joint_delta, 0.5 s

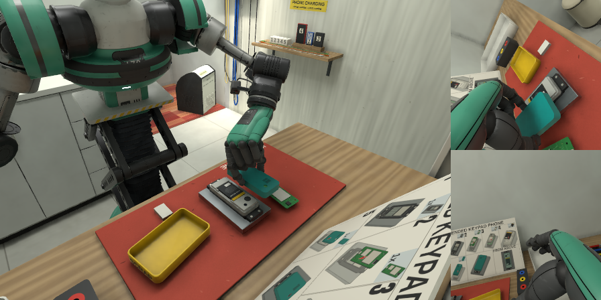R joints 2 29 54 139 78 -78 37, 406 -345 274, 51 66 -55, 86 -39 33, 96, tips 15 -12 123, 21 106 124, 4 106 125, -13 107 122, -28 104 102. L joints 61 35 -48 100 71 -70 -45, 555 57 79, 34 3 -94, -7 100 1, 27, tips 15 -17 125, 14 -74 126, 6 -45 63, -10 -42 56, -22 -41 51. Torso joints 212. Base. Camera 871 -253 425, -66 51 -55, 61 79 0

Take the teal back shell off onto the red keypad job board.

R499499499500499501499500 L458606554438618511325485t500480495i503522494m500500500r500500500l500499499 B500500500
